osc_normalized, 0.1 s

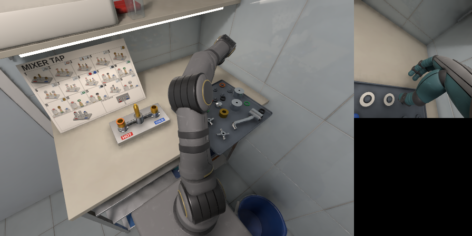R 469 -383 132, 0 1 -100, 86 -50 0, 39, tips 13 13 104, 20 66 105, 5 65 106. Base. Head -34 50. Camera 3 115 592, 53 -36 -76, -56 -83 0

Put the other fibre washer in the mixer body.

[-0.005, -0.141, -0.062, -0.002, -0.003, -0.065, 0.02, 0.000, 0.000, 0.000, 0.000, 0.000, 0.000, 0.000, 0.000, 0.000, 0.000, 0.000, 0.000, 0.000, 0.000]
